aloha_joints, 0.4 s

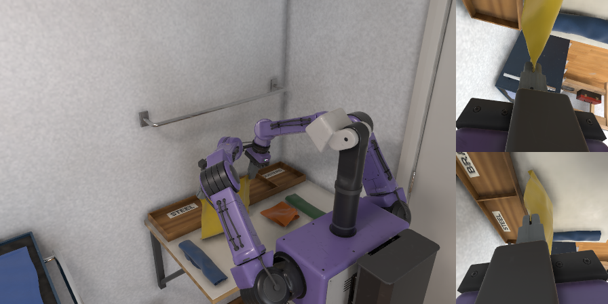R joints 151 2 18 83 12 -64 124, 591 -113 225, 22 16 -96, -98 2 -22, 2. L joints 136 0 42 72 -27 -104 -13, 588 119 228, 22 49 -84, -98 10 -19, 2. Torso joints 679. Base. Camera -462 694 1001, 74 -49 -45, -57 -82 -3
[2.375, -0.008, 0.735, 1.254, -0.470, -1.818, -0.230, 0.02, 2.630, 0.033, 0.319, 1.445, 0.208, -1.124, 2.166, 0.02, 0.679, 0.000, 0.000, 0.000]

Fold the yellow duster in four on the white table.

[2.438, 0.038, 0.754, 1.441, -0.462, -1.790, -0.142, 0.00, 2.721, 0.052, 0.323, 1.629, 0.189, -1.047, 2.165, 0.00, 0.679, 0.000, 0.000, 0.000]
